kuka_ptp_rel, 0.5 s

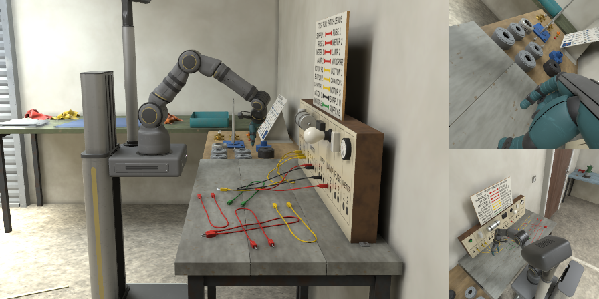R joints 8 30 3 95 -141 -68 65, 465 64 132, -6 1 -100, -2 100 1, 29, tips 13 10 104, 13 68 105, 5 37 62. Torso joints 561. Base. Camera 367 -1823 499, -1 98 -21, 100 1 0

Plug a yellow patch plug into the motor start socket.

PTP_REL {A1 -1.47, A2 14.11, A3 -2.17, A4 -12.63, A5 -1.74, A6 -23.27, A7 18.54}
GRIP(29.0)
